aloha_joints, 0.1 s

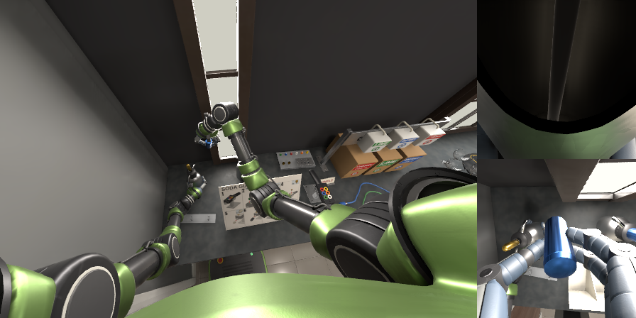R joints -21 28 99 38 -97 116, 605 48 379, 25 10 -96, 8 -99 -8, 20, tips 0 -19 144, 12 18 146, -12 18 146. L joints 9 9 39 104 -61 -35, 604 167 49, 96 -16 -22, -16 -99 0, 37, tips 0 29 143, 12 -25 144, -12 -26 145. Torso joints 841. Base. Camera 102 -12 974, 54 -9 -84, -17 -99 0
[0.160, 0.157, 0.674, 1.816, -1.060, -0.614, 0.30, 0.000, 0.029, 0.143, 0.012, -0.025, 0.144, -0.012, -0.026, 0.145, -0.358, 0.491, 1.736, 0.670, -1.685, 2.030, 0.16, 0.000, -0.019, 0.144, 0.012, 0.018, 0.146, -0.012, 0.018, 0.146, 0.841, 0.000, 0.000, 0.000]

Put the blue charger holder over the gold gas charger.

[0.159, 0.164, 0.655, 1.821, -1.061, -0.623, 0.18, 0.000, 0.005, 0.135, 0.012, -0.014, 0.142, -0.012, -0.007, 0.140, -0.441, 0.608, 1.515, 0.723, -1.733, 2.085, 0.04, 0.000, 0.004, 0.133, 0.012, -0.005, 0.136, -0.012, -0.002, 0.137, 0.841, 0.000, 0.000, 0.000]
